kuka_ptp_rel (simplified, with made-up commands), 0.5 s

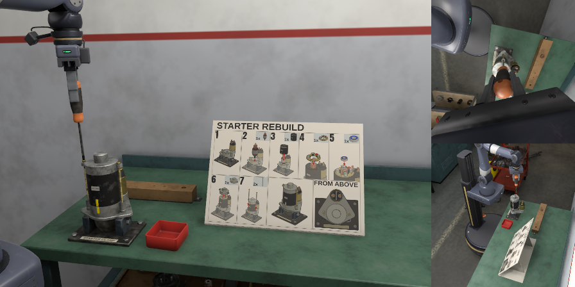R joints 1 5 86 0 89 50, 395 -3 370, 0 1 -100, 77 63 1, 31. Torso joints 509. Camera -300 -674 495, 88 38 -27, 39 -92 -2

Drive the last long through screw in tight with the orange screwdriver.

PTP_REL {A1 -0.29, A2 0.70, A3 -0.94, A4 -0.07, A5 0.46, A6 56.98}
GRIP(22.6)
